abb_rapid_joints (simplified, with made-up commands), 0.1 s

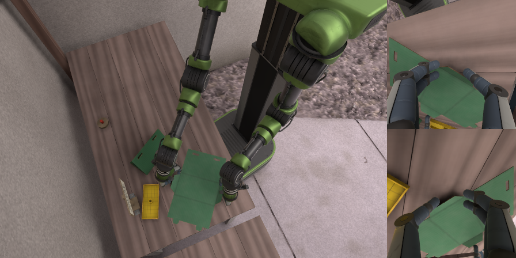R joints -34 33 47 -6 -54 -158, 567 117 883, -24 0 -97, -94 -27 23, 45, tips 0 -32 146, 12 30 146, -12 30 147. L joints 15 -11 105 -18 -73 -129, 405 314 884, -4 -23 -97, 45 87 -22, 45, tips 0 31 146, 12 -30 147, -12 -31 147. Torso joints 763. Base. Camera 639 476 2194, -20 -35 -91, -82 57 -3
T_ROB_R: MoveAbsJ [-33.9,33.1,47.2,-6.4,-53.6,-157.6], v10, fine, tool0;
T_ROB_R: g_MoveTo 44.9;
T_ROB_R: Set_thumb [0.0,-31.8,145.7];
T_ROB_R: Set_index [11.5,30.3,146.4];
T_ROB_R: Set_middle [-11.5,30.1,146.5];
T_ROB_L: MoveAbsJ [15.4,-10.9,105.1,-18.1,-73.4,-128.7], v10, fine, tool0;
T_ROB_L: g_MoveTo 44.7;
T_ROB_L: Set_thumb [0.0,31.3,145.5];
T_ROB_L: Set_index [11.5,-30.4,146.7];
T_ROB_L: Set_middle [-11.5,-30.7,146.6];
Set_torso [763.3];
Set_base [0.0,0.0,0.0];

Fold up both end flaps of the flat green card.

T_ROB_R: MoveAbsJ [-34.4,33.2,45.7,-6.8,-52.3,-156.8], v60, fine, tool0;
T_ROB_R: g_MoveTo 44.8;
T_ROB_R: Set_thumb [0.0,-31.9,145.6];
T_ROB_R: Set_index [11.5,30.1,146.6];
T_ROB_R: Set_middle [-11.5,30.0,146.2];
T_ROB_L: MoveAbsJ [14.3,-10.8,103.8,-18.6,-72.5,-127.2], v60, fine, tool0;
T_ROB_L: g_MoveTo 44.9;
T_ROB_L: Set_thumb [0.0,31.5,145.5];
T_ROB_L: Set_index [11.5,-30.6,146.7];
T_ROB_L: Set_middle [-11.5,-30.6,146.7];
Set_base [0.1,0.1,0.0];
